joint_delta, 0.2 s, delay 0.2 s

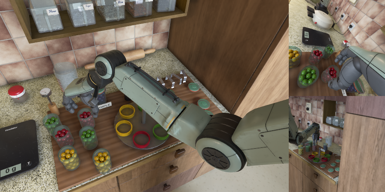R joints -21 24 78 13 -68 -22, 665 286 105, 0 0 -100, 75 66 0, 70, tips 20 11 149, 31 100 150, 8 101 150, -13 48 80. Torso joints 844. Base. Camera 185 336 654, 58 -38 -73, -51 -86 4

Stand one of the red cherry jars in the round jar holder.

R500498468503533492478t500512500i500488500m500488500r500500500 B500500500
